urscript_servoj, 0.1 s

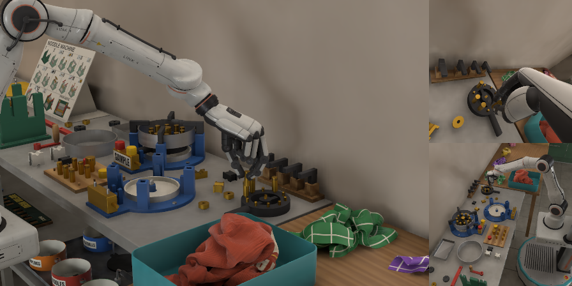R joints 21 23 98 -55 36 59, 677 -313 911, 5 -6 -100, 57 -82 8, 4, tips 22 54 176, 34 79 178, 9 79 177, -14 61 79, -31 60 72. Torso joints 437. Base. Camera -455 -1437 1513, 64 70 -31, 74 -68 -1
servoj([0.3728, 0.4018, 1.7061, -0.9566, 0.6236, 1.0291])
rq_move(248)
set_thumb([0.022, 0.054, 0.176])
set_index([0.034, 0.079, 0.178])
set_middle([0.009, 0.079, 0.177])
set_ring([-0.014, 0.061, 0.079])
set_little([-0.031, 0.060, 0.072])
set_torso([0.437])
set_base([0.000, 0.000, 0.0000])

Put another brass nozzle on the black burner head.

servoj([0.3721, 0.4078, 1.7112, -0.9678, 0.6152, 1.0474])
rq_move(255)
set_thumb([0.022, 0.068, 0.171])
set_index([0.032, 0.071, 0.175])
set_middle([0.008, 0.072, 0.175])
set_ring([-0.015, 0.061, 0.079])
set_little([-0.031, 0.059, 0.072])
